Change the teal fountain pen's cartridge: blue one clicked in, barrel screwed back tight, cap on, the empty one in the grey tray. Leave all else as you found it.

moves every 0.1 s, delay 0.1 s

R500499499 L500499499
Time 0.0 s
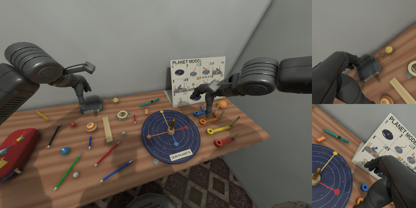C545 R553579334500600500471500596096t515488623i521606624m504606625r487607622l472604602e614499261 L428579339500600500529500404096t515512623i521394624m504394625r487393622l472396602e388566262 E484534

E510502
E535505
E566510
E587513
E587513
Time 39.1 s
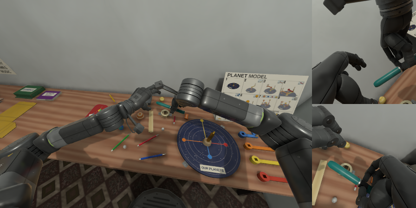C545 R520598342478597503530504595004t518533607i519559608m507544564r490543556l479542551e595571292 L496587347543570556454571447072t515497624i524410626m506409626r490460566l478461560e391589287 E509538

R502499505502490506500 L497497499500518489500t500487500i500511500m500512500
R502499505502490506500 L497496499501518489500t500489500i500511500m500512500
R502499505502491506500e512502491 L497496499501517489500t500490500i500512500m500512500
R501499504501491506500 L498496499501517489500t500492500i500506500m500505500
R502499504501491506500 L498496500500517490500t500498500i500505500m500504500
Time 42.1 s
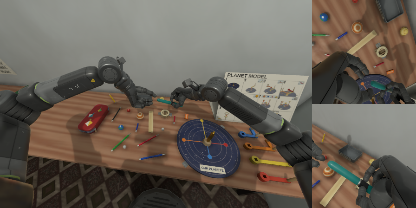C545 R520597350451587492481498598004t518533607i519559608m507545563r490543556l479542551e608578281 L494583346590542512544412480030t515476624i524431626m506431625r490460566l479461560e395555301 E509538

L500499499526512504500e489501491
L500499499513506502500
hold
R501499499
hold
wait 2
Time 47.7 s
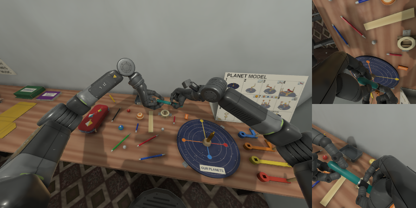C545 R520598350451587492481498598004t518533607i518559608m507545563r490543556l479542551e607578281 L505590348591540511525426562007t515466625i525445625m506444625r490457556l478459551e415576310 E509538

L500499498448477493500
L500499499449478493500
L500499499448478493500
L500499499448477493500
L499499499448477494500
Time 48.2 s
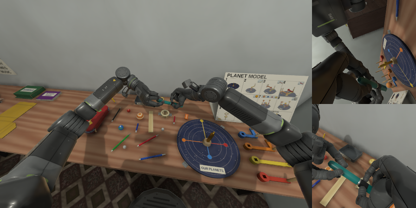C545 R520598350451587492481498598004t518533607i518559608m507545563r490543556l479542551e608578281 L506590348591540511485506599007t515466625i525446625m506444625r490457556l478459551e417585307 E509538

L499499498449477494500
L500499498448477493500
L500499498448477493500
L500499499448477493500
L500499499448477494500
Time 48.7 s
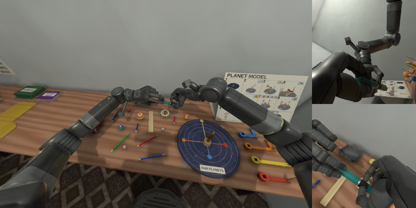C545 R520598350451587492481498598004t519533607i518559608m507545563r490543556l479542551e608578281 L505590348591540511459582541007t515466625i525446625m506444625r490457556l478459551e408598294 E509538

L500499498448477494500
L500499498449477494500
L500498498449477494500
L501498499448477493500
L501498499448477493500
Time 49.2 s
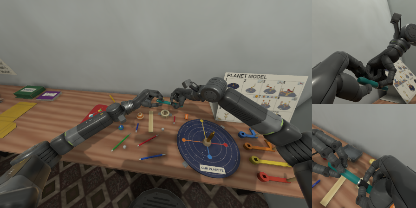C545 R520598350451587492481498598004t519533607i518559608m507545563r490543556l479542551e608578281 L505590348591540511473578444007t515466625i525446625m506444625r490457556l478459551e394597283 E509538

L500499499448477494500
L499499499448477495500
L500500499448477495500e509477524
L500500499447478495500
L500499499447478495500
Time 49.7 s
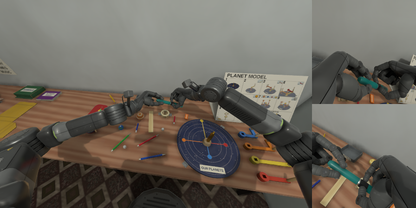C545 R520598350451587492481498598004t519533607i518559608m507545563r490543556l479542551e608578281 L505589348592538512513500401007t515466625i525446625m506444625r490457556l478459551e392584291 E509538

L500499498448478495500
L500499498448478495500e525486524
L500499499447478495500
L500499499447478494500
L500499498450479494500
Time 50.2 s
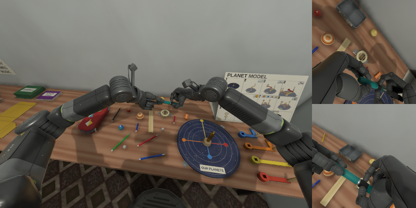C545 R520598350451587493481498598004t519533607i518559608m507545563r490543556l479542551e608578281 L505589348591539512541417462007t515466625i525445625m506444625r490457556l478459551e406576305 E509538

L500499498460483496500
Rt502525482 L500498498467486497500
L500499498471488497500e505487506
L501499497476491497500e492460505
L499498499482492498500e486448503
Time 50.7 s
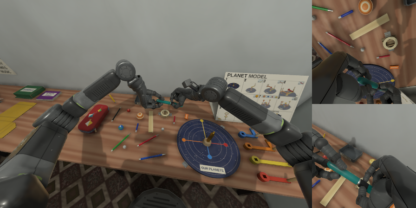C545 R520598350451587492481498598004t518533607i518559608m507545563r490543556l479542551e608578281 L505590348591540511536411527007t515466625i525445625m506444625r490457556l478459551e411574308 E509538

L498498500486493498500e491459501
L499499500487494498500e498473501
L500499500487495498500e501478501
L500499499486495498500e502481501
L500499498486494498500e502484501
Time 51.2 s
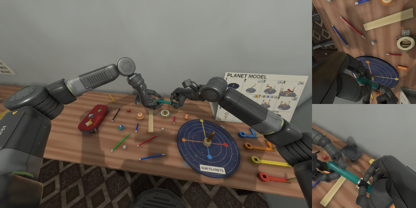C545 R520598350450587493481498598004t518533607i518559609m507545563r490543556l479542551e608578281 L505590348591540512528421555007t515466625i525445625m506444625r490457556l478459551e408555309 E509538

L500499498486494498500e503486501
L499499499480491498500e506483502
L500498499475489497500e509481503
L500499499482492498500
L500498499
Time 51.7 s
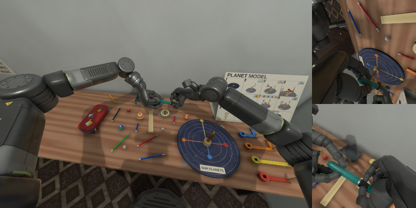C545 R520597350451587492481498598004t518533607i518559609m507545563r490543556l479542551e608578281 L505589348591540512513446583007t515466625i525445625m506444625r490457556l478459551e410545310 E509538

hold
hold
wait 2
Lt501493498i499503499m500503499
L500499499501501500500t500499500i500501500m500501500
L500499499502501500500t500501500i500499500m500499500
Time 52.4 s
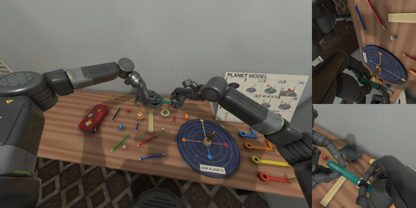C545 R520597350450587492481498598004t518533607i518559609m507545563r490543556l479542551e608578281 L505589348591540512512448584007t515466625i525445625m506443625r490457556l478459551e410545310 E509538

L500499499503501500500t500502500i500499500m500498500
L500499499504502501500t500502500i500498500m500498500
L500499499508503501500t500503500i500497500m500497500
L500499499517507502500t500507499i501489499m500491499r500502504l500500502e498488497
L500498499527512503500t500507499i499487499m500490499r500501503l500501503
